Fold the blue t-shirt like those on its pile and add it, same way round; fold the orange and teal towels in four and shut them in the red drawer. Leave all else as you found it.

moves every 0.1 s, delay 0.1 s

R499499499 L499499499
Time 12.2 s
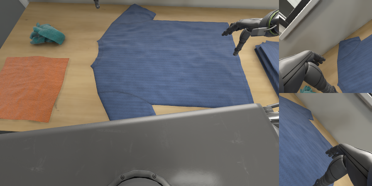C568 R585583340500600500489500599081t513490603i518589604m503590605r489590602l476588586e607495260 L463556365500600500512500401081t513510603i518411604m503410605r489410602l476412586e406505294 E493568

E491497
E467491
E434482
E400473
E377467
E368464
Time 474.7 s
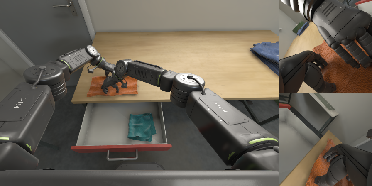C554 R457633354499600500400499498049t512507604i518569605m503568605r489567603l477569592e536573310 L458633380501600501400501498049t512493604i517430605m503431605r490433602l477434592e426566313 E500554

Rt500505500i500495500m500495500r500494500l500496500 L500504498t501494500i500505500m500505500r500505500l500505500
R501503499t501506500i500495500m500495500r500494500l500495500 Li500505500m500505500r500505500l500505500
Ri500495500m500495500r500494500l500495500 Lt500494500i500505500m500505500r500505500l500505500
Rt501506500i500495500m500495500r500494500l500495500 L501503498i500505500m500505500r500505500l500505500
Ri500495500m500495500r500494500l500495500 Lt500494500i500505500m500505500r500505500l500505500
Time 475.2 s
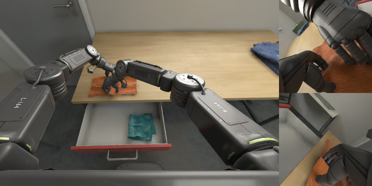C554 R457633354499600500400499498039t512510604i518562605m503562605r489558603l477561592e536573310 L458633380501600501400501498041t512490604i517435606m503437605r490441602l477442592e426566313 E500554

Rt500506500i500495500m500495500r500494500l500495500 L500504498i500506500m500505500r500505500l500505500
Ri500495500m500495500r500494500l500495500 Lt501494500i500506500m500505500r500505500l500505500
Rt501506500i500495500m500495500r500494499l500495500 Lt500494500i500506500m500505500r500505500l500505500
R501502499t501506500i500495500m500495500r500494499l500495500 Lt500494500i500506500m500505500r500505500l500505500
Rt501506500i500495500m500494500r500494500l500495500 L500503498t500494500i500506500m500505500r500506500l500505500
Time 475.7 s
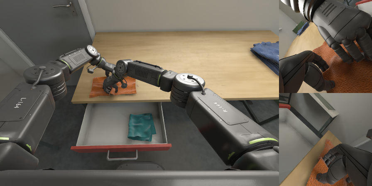C554 R457633354499600500400499498028t512514604i518555605m503555605r489549602l477553592e536573310 L458633380501600501400501498031t512487605i517442606m503443605r490448602l477450592e426566313 E500554

R500503499t501507500i500495500m500494500r500495500l500495500 L500504498t500493500i500507500m500504500r500506500l500505500
Rt501507500i500494500m500494500r500495500l500494500 Lt500493500i500507500m500504501r500506500l500505500
Rt501507500i500494500m500494500r500494500l500494500 Lt500492500i500507500m500504501r500506500l500505500
R501503499t501508500i500494500m500494500r500495500l501494500 L500504498t500492499i500508499m500505500r500506500l500505500
Rt501509499i500493499m500493499l501494500 Lt500491499i500508499m500506499r500506499
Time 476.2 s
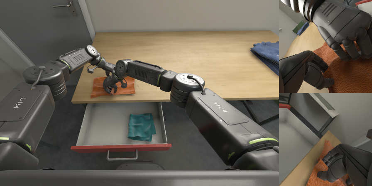C554 R457633354499600500400499498016t512520605i518549606m503548606r489541603l476545592e536573310 L458633380501600501400501498018t513481605i517450606m503450606r489457603l477457592e426566313 E500554

Rt501509499i500493499m500493499 Lt500492500i500508499m500506500
Rt501509499i500493498m501493499 L500503498t500493500i500502499m500505500
Rm501495500 Lt499497500i500501499m500505500
Ri500495499 L500504498i500500499m500506499
Rt503516495i499493497m500496497 Li500499499m500506499
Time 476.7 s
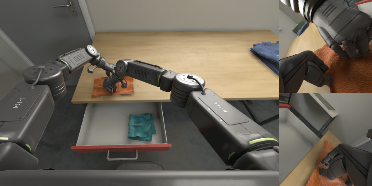C554 R457633354499600500400499498003t511526605i518541605m504540606r489539603l477540592e536573310 L458633380501600501400501498008t513478606i517457606m503456606r489461602l477460592e426566313 E500554

R501504499t505529488i498486494m501492495 Lt500487497i500506498m500502499
Rt507538480i497481490m501489493 Lt502473491i499513494m501505497
Lt504462483i498519491m501508495
L500503499t504461479i497520489m501509495
R500503499t507537480i497481490m500488494
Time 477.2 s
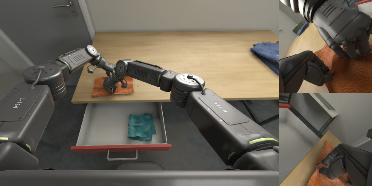C554 R457633354499600500400499498000t511528604i518540605m504541606r489540603l477540592e536573310 L458633380501600501400501498001t514473605i518460605m503459605r489461602l477460592e425566313 E500554

Lt504463480r501504498
Ri497481489m501487493 L499504499t504463480i496521488m502509495
R501504499t507538479i497481489
Lt504463480
L500504498i496522488
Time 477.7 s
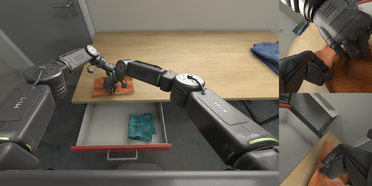C554 R457633354499600500400499498000t511528604i518539605m503540606r489540603l477540592e536573310 L458633380501600501400501498000t514472605i519459605m504460604r490462601l477460592e426566313 E500554

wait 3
R500503499
Lr501503499
hold
Lm500509495
R501504499
hold
hold
R501503500 L500504499
hold
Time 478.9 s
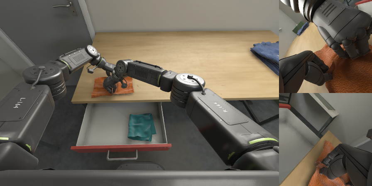C554 R457633354499600501400499498000t510528604i518539605m503540606r489540603l477540592e536573310 L458633380501600501400501498000t515471605i518459605m504460604r490463601l477460592e426566313 E500554

hold
hold
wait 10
R500501499 L499502498
R500498499499501500500 L499498498499500500500
R500493499 L499494498
